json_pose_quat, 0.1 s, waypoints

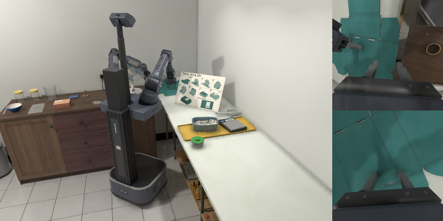R 648 -37 18, 36 16 -92, 40 -92 0, 60. L 543 115 56, 29 -28 -91, -65 64 -40, 54. Base. Camera -1539 -1283 935, 77 47 -43, 50 -86 -4
{"right": {"position": [0.648, -0.037, 0.018], "rotation": [0.041, -0.959, -0.201, -0.196], "gripper": 0.060}, "left": {"position": [0.543, 0.115, 0.056], "rotation": [0.080, -0.376, 0.903, -0.190], "gripper": 0.054}, "base": [0.000, 0.000, 0.000]}

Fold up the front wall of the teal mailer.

{"right": {"position": [0.633, -0.052, 0.010], "rotation": [0.041, -0.960, -0.204, -0.185]}, "left": {"position": [0.542, 0.117, 0.055], "rotation": [0.079, -0.376, 0.903, -0.191], "gripper": 0.055}}
